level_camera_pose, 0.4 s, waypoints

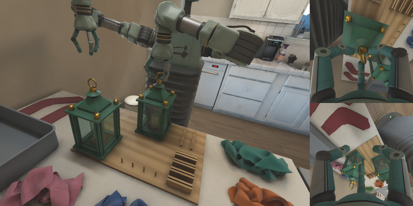R -306 170 755, 0 100 0, 100 0 8, 63, tips 0 -40 147, 34 20 147, -34 19 147. L 42 232 625, 0 100 0, 41 0 -91, 36, tips 0 26 133, 23 -13 132, -22 -13 132. Base. Camera 530, 5 50 87, 100 -9 0
R424542439500600500600500508063t500500500i500500500m500500500 L510558406500600500541500409036t500500500i500500500m500500500 B500500500

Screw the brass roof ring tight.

R424543439500600500600500508063 L511563406500600500541500409036t500500501i499500500
